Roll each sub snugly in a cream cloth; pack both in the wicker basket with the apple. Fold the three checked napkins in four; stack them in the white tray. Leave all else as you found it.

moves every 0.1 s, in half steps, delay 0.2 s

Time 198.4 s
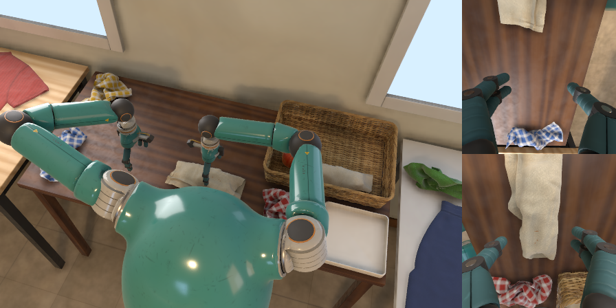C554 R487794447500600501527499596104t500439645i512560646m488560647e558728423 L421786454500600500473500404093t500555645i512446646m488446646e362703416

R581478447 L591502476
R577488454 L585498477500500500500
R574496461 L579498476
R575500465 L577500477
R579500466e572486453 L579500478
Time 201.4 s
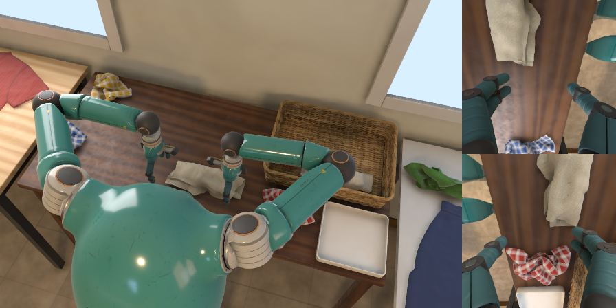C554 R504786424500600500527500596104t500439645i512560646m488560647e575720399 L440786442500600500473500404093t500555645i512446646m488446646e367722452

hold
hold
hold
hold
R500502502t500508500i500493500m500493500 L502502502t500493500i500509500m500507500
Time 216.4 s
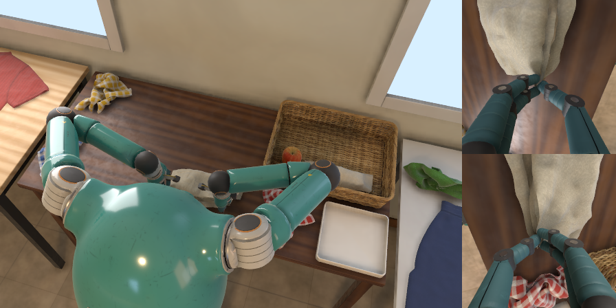C554 R499807420507596527526473592000t500494647i512505648m488507648e568737402 L443807436508596526474527407000t500506647i512493647m488496648e371739451

R500528500494500501500 L500530502494500501500
R500528502493500503500 L500528502492500502500
R500524502493500503500 L500522502492500502500
R501518504 L500516502
R500508502498500500500e499498504 L500510502498500500500
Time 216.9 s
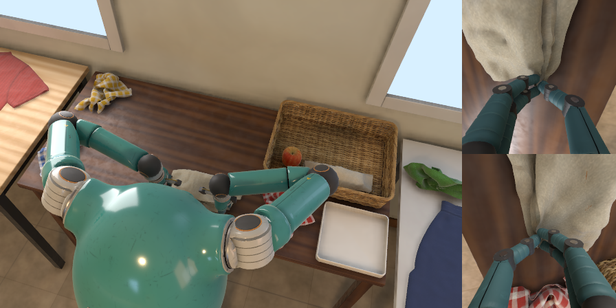C554 R499814420506597522527477593000t500494647i512505648m488507648e568741401 L443814436506597522474523406000t500506647i512493647m488496648e371743450

R500502500
hold
L500498500
hold
hold
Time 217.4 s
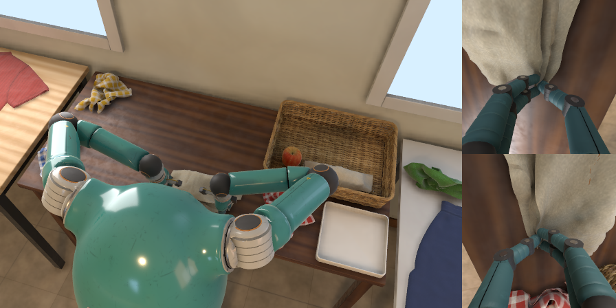C554 R499816420505598520527479594000t500494647i512505648m488507648e568742401 L443816436506598520473521406000t500506647i512493647m488496648e371744449

Rt500508496i500494497m500494497 Lt500491496i500505497m500507496
Rt500499498i500502498m500501498 Lt500500498i500498499m500498498
Rt500489499i500511499m500509499 Lt500510498i500491499m500489498
Rt500486499i500514499m500511499 Lt500514499i500489500m500486499
Rt500486500i500513500m500511500 Lt500514500i500489500m500486500
Rt500493500i500507500m500506500 Lt500508500i500494500m500492500
Rt500495500 Lt500503500
hold
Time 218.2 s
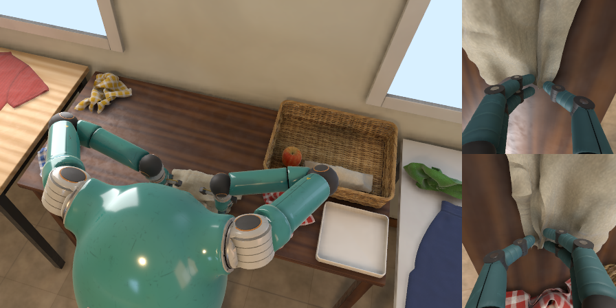C554 R499816420506598520527479594013t500485645i512515646m488515646e568742401 L443816436506598520473521406013t500515645i512485647m488486646e371744449

Rt500497501
Rt500497501
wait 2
R502498498t500487501i500509500m500509500 L498496498t500509500i500491500m500491500
R501494496t500476500i500517500m500518500 L497492496
R501486496t500468498i500523500m500523500 L495484497
R501476496t500471497 L495476497t500503500
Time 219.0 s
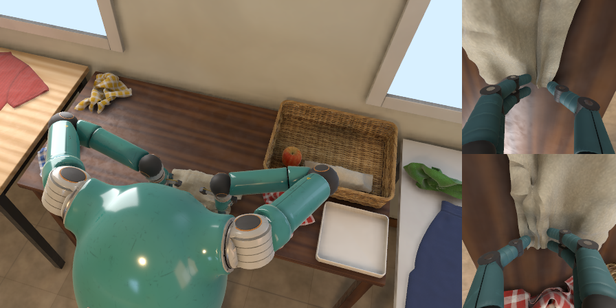C554 R499815420506598520527479594031t500475646i512523647m488522646e568741401 L443816436506598520473521406030t500524645i512478647m488477646e371744449

R502464498496498501500t500490499 L498464500496500501500
R502458502490498502500t500504501i500504500 L500458502491500504500
R503450507486500503500t500509502 L501450506487500505500
R502446510485500505500t500507501 L500446510485500505500
R507446513487500505500 L493446516487500505500
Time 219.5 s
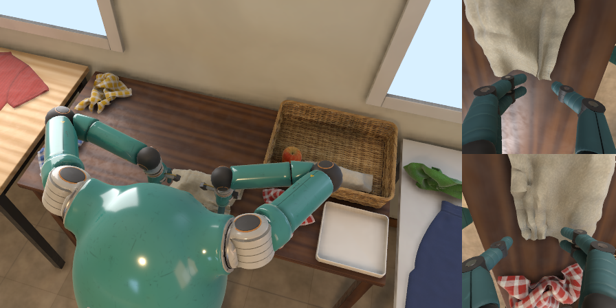C554 R500808419505598517526482595077t500449644i512542647m488542646e570737401 L442808436505598517473518405040t500529645i512472647m488472646e371738451

R511450516488500502500t500502500 L482450524489500504500
R519452523488500502500e511454494 L468452537488500502500
R521456526488500502500 L456456545488500502500
R521464526492502502500 L455464543490500502500
R518476519494500501500 L464476533494500503500
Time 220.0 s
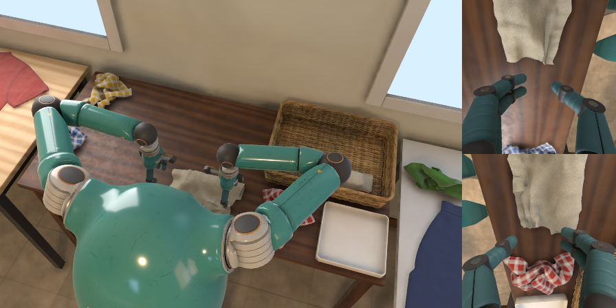C554 R503793424501600504527496596070t500456645i512543647m488543646e573725401 L437793442501600504473504404040t500529645i512472647m488472646e365726451

R512488510 L481486520
L493496507
R500500500 L498500500498500500500
hold
L500500500500500500500
